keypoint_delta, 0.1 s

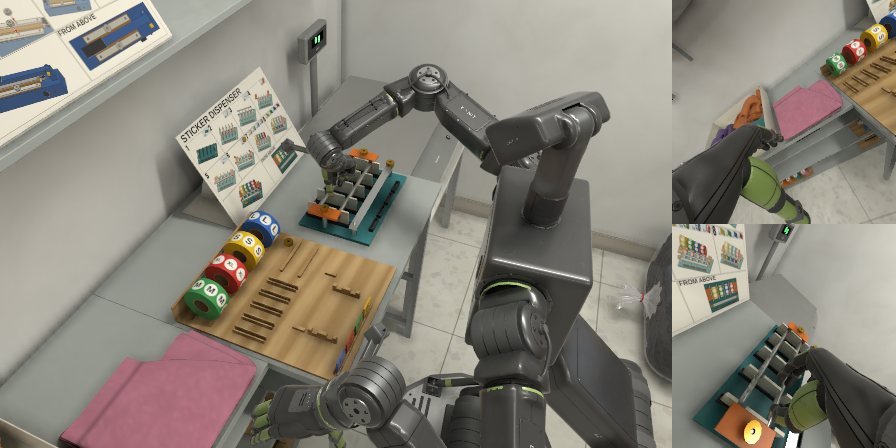R -4 900 1118, 1 100 0, 33 0 94, 31, tips 15 24 125, 24 70 126, 6 70 125, -10 40 66, -21 39 60. L -49 773 378, 1 100 0, 95 -1 -31, 96, tips 15 12 123, 21 -106 124, 4 -106 125, -13 -107 122, -28 -104 102. Base. Camera 1792, 0 68 73, 100 0 0

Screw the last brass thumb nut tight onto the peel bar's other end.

R465499463504499499496500502t500500500i500500500m500500500r500500500l500500500 L500500500500500500500499500 B500500500
